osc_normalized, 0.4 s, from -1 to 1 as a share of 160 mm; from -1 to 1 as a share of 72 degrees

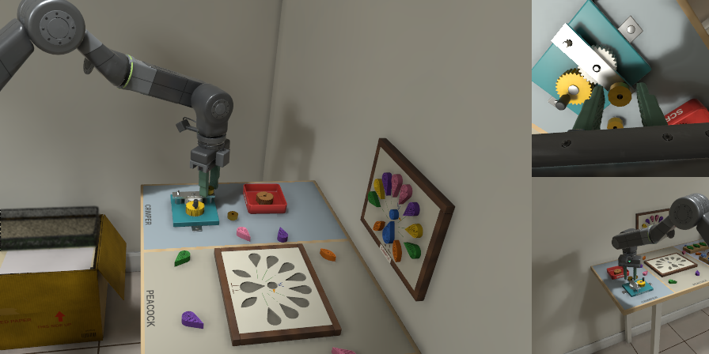R 633 362 56, 0 0 -100, 39 92 0, 37. Camera 771 -696 680, 0 88 -48, 99 5 10

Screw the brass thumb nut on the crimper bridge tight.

[0.002, -0.001, 0.000, 0.000, 0.001, 0.695, 0.32]
